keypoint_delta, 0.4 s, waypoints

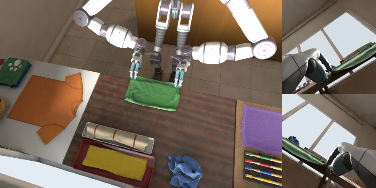R -110 1021 646, -22 55 -81, -13 -84 -53, 0, tips 22 54 153, 30 70 154, 5 64 156. L 171 1021 572, -22 54 -81, 14 84 52, 0, tips 22 -54 150, 31 -70 154, 6 -65 152. Base. Camera 1812, -6 89 45, 100 7 0

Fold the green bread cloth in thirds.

R504498516501498500501498500t503527487i499482492m501488494 L504497517500497498500497499t503479491i499520492m500504498 B500500500
